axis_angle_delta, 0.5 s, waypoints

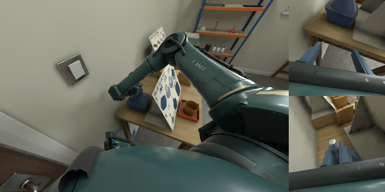R 549 -229 1030, 49 -77 -41, -84 -54 0, 11. L 347 -50 917, 68 -56 -47, -63 -77 1, 78. Base. Head -27 46. Camera 101 -37 1427, 62 -32 -72, -45 -89 0

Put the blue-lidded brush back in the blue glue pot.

right position: -0.1 0.1 -0.9; rotation: 0.73 0.68 -0.01 0.1; gripper: 0.0
left position: 0.0 0.0 0.0
base: 0.0 0.0 0.0
head: 0.1 0.0
